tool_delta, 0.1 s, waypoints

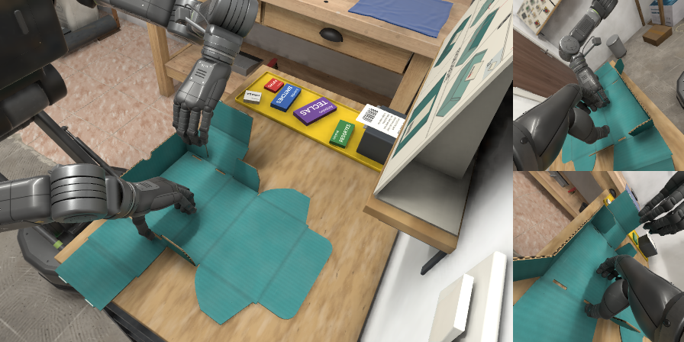R -144 593 352, 16 98 -9, 56 -2 83, 67, tips 15 6 124, 21 88 125, 4 88 125, -12 89 122, -27 89 109. L -86 469 486, 3 100 -7, 54 4 84, 38, tips 15 -20 125, 21 -74 125, 4 -74 125, -13 -74 122, -27 -77 109. Base. Camera 611, 5 77 63, 100 -7 0

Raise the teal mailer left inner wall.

R504498517502501500506t502495501i501502501m500500500r500500500l500502500 L497479544496489503507t500503500i500496500m500496500r500497500l500497500 B500500500
